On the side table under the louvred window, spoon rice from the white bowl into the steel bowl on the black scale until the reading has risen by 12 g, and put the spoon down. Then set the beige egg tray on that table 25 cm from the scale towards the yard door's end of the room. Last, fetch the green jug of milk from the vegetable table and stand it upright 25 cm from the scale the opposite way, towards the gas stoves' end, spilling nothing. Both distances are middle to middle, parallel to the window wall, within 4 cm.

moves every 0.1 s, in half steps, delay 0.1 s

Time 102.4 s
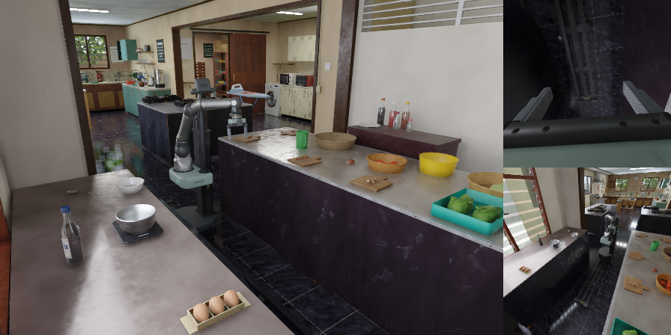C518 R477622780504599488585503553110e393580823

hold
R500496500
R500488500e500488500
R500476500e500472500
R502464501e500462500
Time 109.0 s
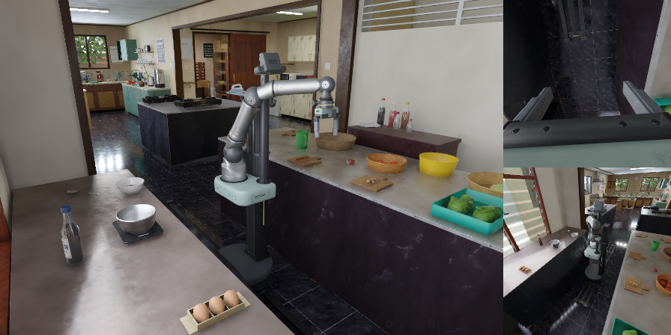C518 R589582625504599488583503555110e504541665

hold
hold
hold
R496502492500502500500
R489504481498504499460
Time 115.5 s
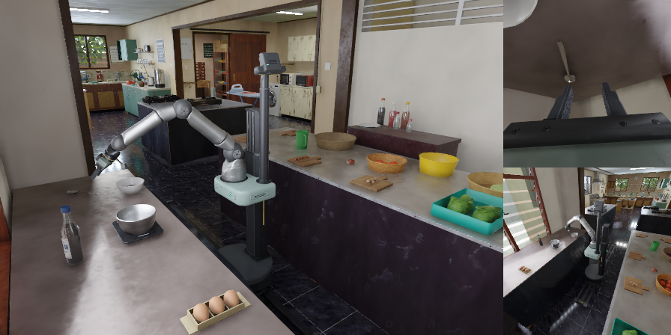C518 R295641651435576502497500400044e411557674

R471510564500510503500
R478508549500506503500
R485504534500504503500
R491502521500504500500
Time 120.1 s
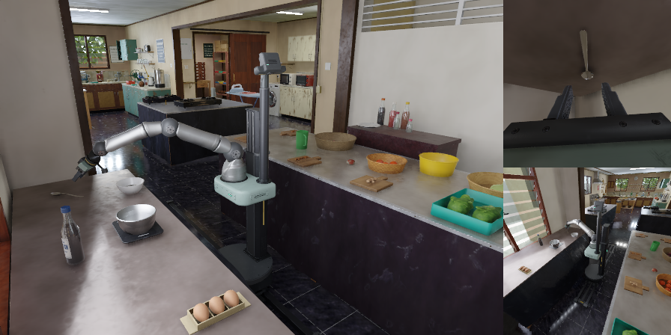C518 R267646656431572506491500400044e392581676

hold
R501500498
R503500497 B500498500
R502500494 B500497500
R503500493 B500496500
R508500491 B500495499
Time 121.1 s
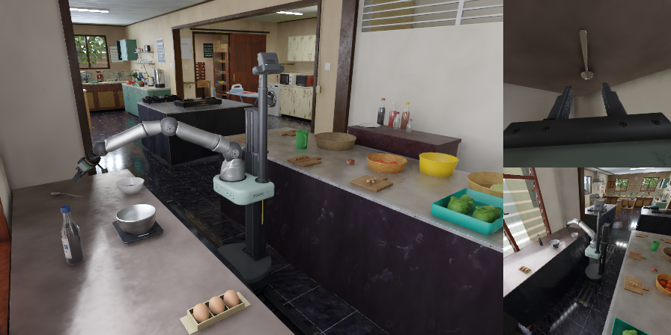C518 R267647655431572506491500400044e391580677

R515500479 B500489499
R514502476 B500488499
R517500475 B500487499
R519500474 B500486499
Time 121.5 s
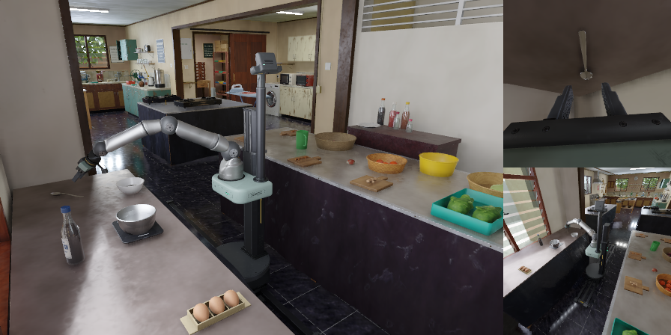C518 R268646655431572506491500400044e391578679

R517500473 B499485499
R520498469 B499485499
R521500471 B500485498
R521500468500498500500 B500484498
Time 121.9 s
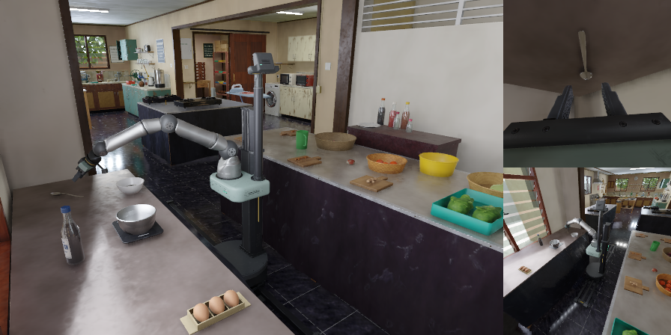C518 R268646655431572506491500400044e390577680

R520500469 B499483499
R520500469 B499483499
R522500469 B500484499
R521500468 B500484499
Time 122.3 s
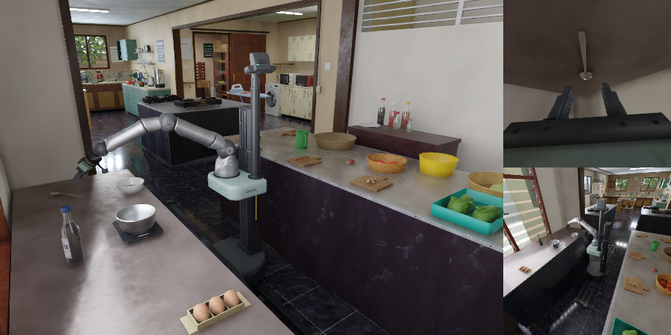C518 R268646655431572506491500400044e388575683

R520500469 B500484499
R521500471 B500484498
R521500471500498500500 B499484498
R520498472e518498478 B499485499
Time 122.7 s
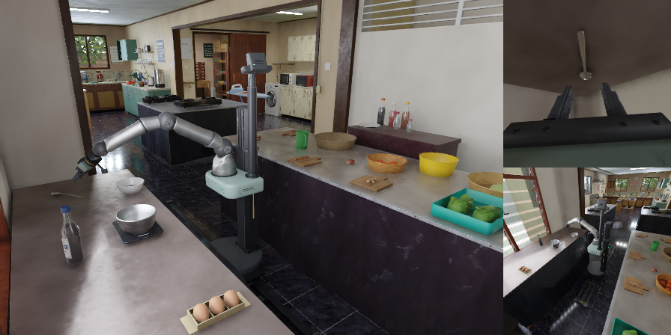C518 R268647654431572506491500400044e387574685

R519500474e516500477 B500486499
R518502471 B500486499
R516500477 B500487499
R515502479 B500488499
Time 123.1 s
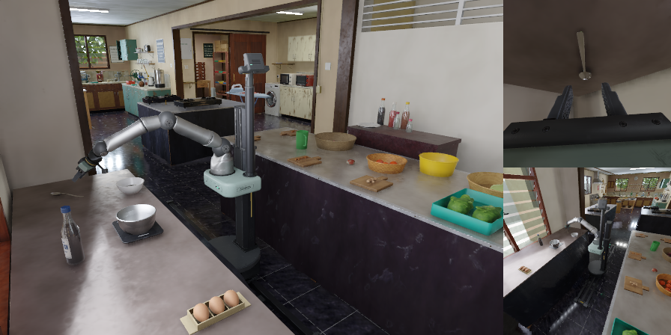C518 R268646654431572506492500400044e387574686

R515502479 B500489499
R514500483 B500490499
R510500485 B500492500
R510498485 B500493500
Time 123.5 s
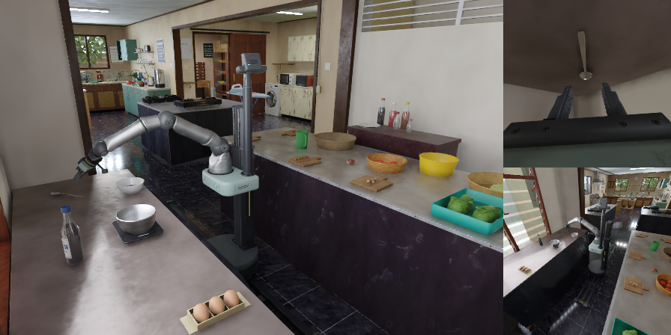C518 R268647655431572506491500400044e385573688

R507500488 B500494499
R506500492 B500495499
R503500493 B500496500
R502500494
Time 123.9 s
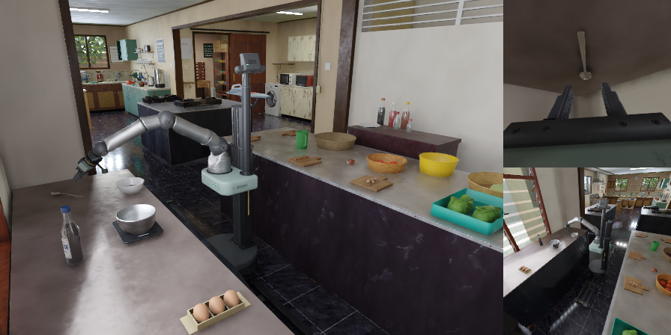C518 R268647654431572506491500400044e385573689

hold
R501500498
hold
hold
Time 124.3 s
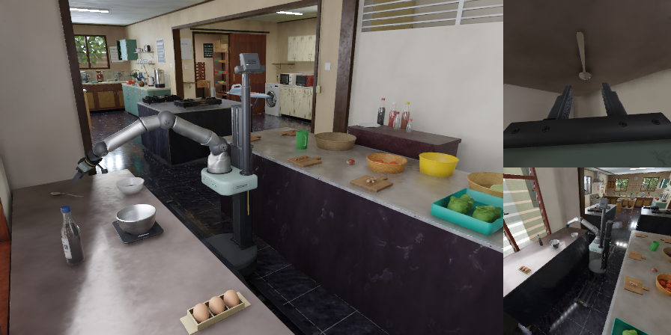C518 R268646654431572506491500400044e385573689

R494506501
R485516503
R472530506
R462538508
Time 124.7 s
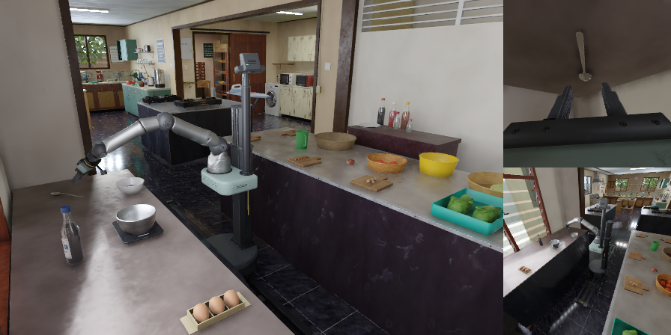C518 R266649654431572506491500400044e383575689

R457546509500502497500
R455548508
R458548507
R465544505500500500500
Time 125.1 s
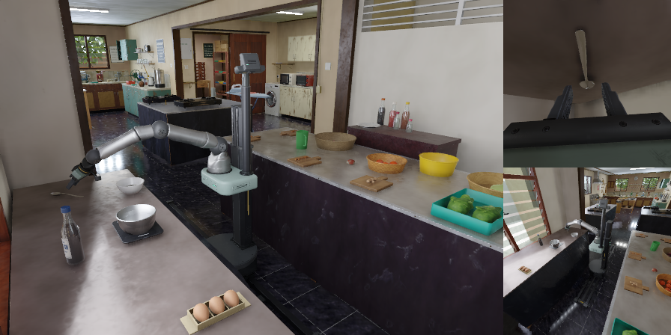C518 R256659656432573507490500401044e375587690

R475536506
R485530503
R493526499
R494526501
